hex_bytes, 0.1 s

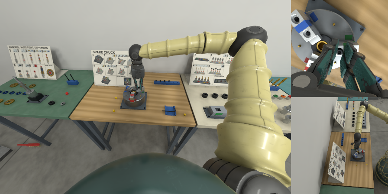R -49 437 550, 0 100 0, 99 0 16, 16. Base. Head -15 45. Camera 1426, 0 71 71, 100 0 0

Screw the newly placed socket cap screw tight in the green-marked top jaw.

7F58068017FB7FE572D71800800800800800
